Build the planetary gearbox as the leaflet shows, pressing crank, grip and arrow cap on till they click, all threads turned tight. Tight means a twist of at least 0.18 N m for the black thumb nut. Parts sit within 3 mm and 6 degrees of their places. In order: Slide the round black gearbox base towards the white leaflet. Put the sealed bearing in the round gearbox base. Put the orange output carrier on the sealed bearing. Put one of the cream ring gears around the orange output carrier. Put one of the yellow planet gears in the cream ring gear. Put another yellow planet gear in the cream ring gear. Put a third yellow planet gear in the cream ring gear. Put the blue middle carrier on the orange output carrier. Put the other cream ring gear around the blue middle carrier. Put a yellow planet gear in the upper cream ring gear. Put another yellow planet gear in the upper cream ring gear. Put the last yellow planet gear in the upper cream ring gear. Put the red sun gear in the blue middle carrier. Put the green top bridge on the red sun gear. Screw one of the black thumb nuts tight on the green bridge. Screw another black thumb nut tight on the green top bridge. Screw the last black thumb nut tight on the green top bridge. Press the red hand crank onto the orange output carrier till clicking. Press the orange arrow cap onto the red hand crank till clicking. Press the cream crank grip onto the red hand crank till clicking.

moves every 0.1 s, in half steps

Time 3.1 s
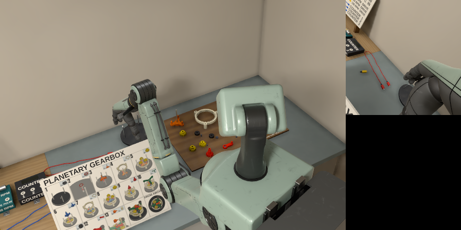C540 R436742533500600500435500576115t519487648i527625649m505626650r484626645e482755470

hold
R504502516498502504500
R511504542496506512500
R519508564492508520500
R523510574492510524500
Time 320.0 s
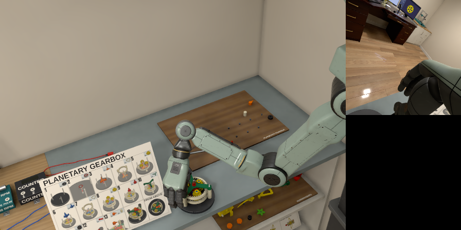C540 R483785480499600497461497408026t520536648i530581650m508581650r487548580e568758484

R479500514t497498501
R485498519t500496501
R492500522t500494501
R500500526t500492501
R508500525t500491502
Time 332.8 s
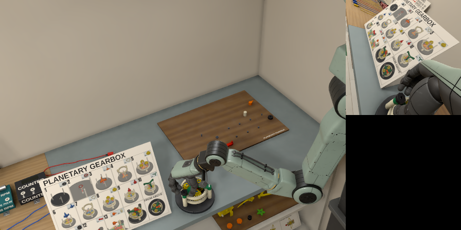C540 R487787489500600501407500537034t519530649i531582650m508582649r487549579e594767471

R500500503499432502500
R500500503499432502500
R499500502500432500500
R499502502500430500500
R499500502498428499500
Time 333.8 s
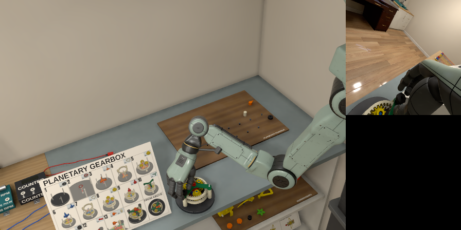C540 R487787490498600499439499421033t520530649i531582650m508582649r487549579e576761485

R500498500500458497500
R500500500500466497500
R500500500500482500500
hold
R502500501500500500500
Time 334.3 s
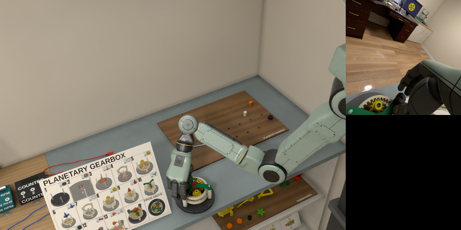C540 R487787490499600499461499408033t520530649i531582650m508582649r487549579e569758488

R500500500
R500500500t500503500i499497500m501499501
Rt500506500i499494500m501496501
Rm500496500
Rt500505500i500494500m500494500
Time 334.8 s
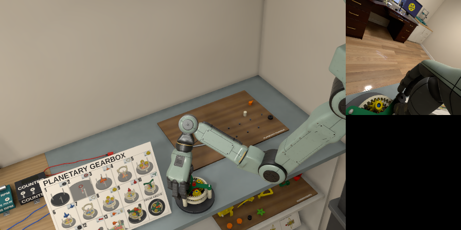C540 R487787490499600499461499408024t520535649i530577650m508579650r487549579e569758488

Rt500505500i500495500m500494500
Rt500505500i500499500m500495500
Rt500501499i500498499m500499499
Rt501511496i499493497m499495497r500500499
Rt502520493i499488496m499490495r500500496
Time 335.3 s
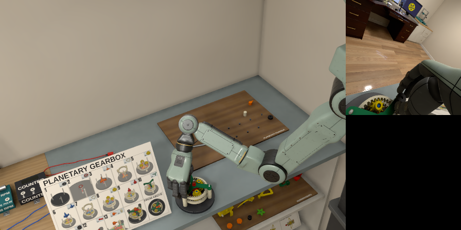C540 R487787490499600499461499408017t520538648i531574650m508575650r487549579e569758488

Rt502525491i498487496m499488495
R500498500r500500496
Rr500500497
Rr500500497
Rr500501497
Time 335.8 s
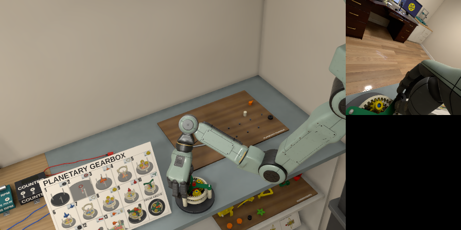C540 R487787490499600499461499408015t520539648i531573650m507574649r487549572e569758488

hold
R500498500500504500500i498487496r500501497
R500498500501516498500
R498498499501530498500r500501497
R500498497500534500500
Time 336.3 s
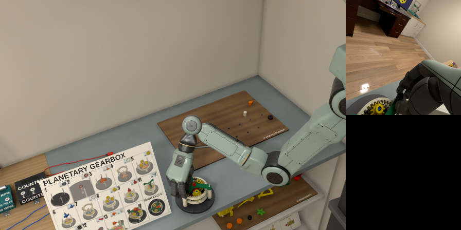C540 R487787490500600499447499415015t519539648i531572650m507573649r487550568e572759486

R500498500500536500500
R500498500500536500500
R500498500502536501500
R500498500502536501500
R500498500500536500500
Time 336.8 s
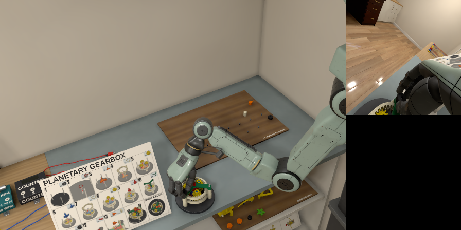C540 R487787490500600499421500439014t518539648i531572650m507573649r487551567e580763482

R500498500500534500500
R498498499502534501500
R500498500502536501500
R499498502500536500500
R499498502500536500500t505523492r500501500
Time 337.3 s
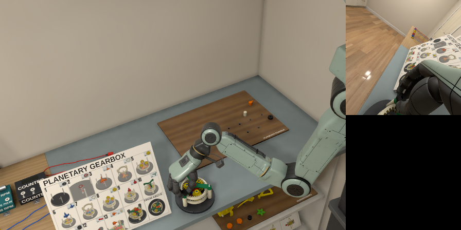C540 R487787490500600499405500469014t518539648i531572650m507573649r487551567e587766478

R500498500502536501500
R500498500502534501500
R499498502500534500500
R499498502500536500500
R500498500503536500500
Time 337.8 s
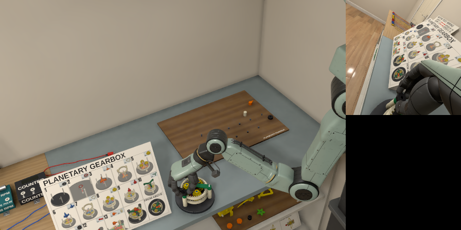C540 R487787490499600500400499503014t519539648i531572650m507573649r487552567e593767474

R500498500503534500500
R499498502500532500500
R499498502500520500500
hold
Rt505524492i497487495m500492497
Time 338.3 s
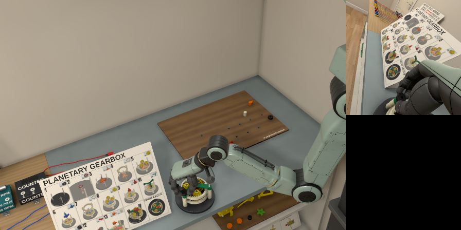C540 R487787489499600500402499522014t519539648i531572650m507573649r487552567e594767472

hold
R499498502500502500500
R499498502500516500500
R499498502500530500500
R499498502500534500500
